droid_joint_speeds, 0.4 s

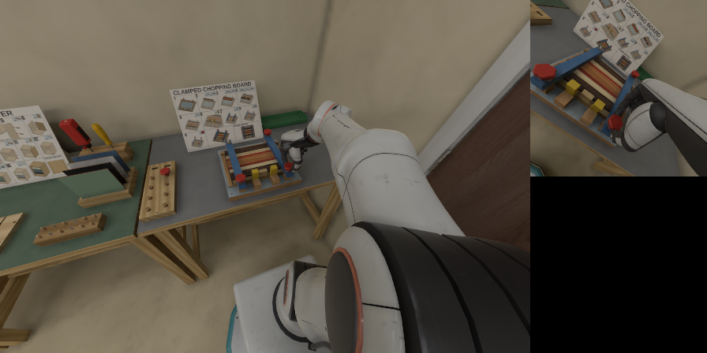R joints 29 -19 128 15 49 -61, 474 -135 108, 0 -1 -100, 100 5 0, 15, tips 15 41 176, 26 93 177, 9 62 97, -14 57 86, -30 57 78. Torso joints 369. Base. Head -19 47. Camera 16 129 595, 65 -22 -73, -33 -94 0

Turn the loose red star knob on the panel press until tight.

[-0.32, -0.15, 0.12, -0.92, -0.31, 1.83, 1.00, 0.007, -0.001, 0.001, 0.000, 0.000, 0.000, 0.000, 0.000, -0.013, 0.002, 0.004, -0.015, -0.004, 0.005, -0.010, 0.000, 0.000, 0.000, 0.000, 0.00, 0.00]
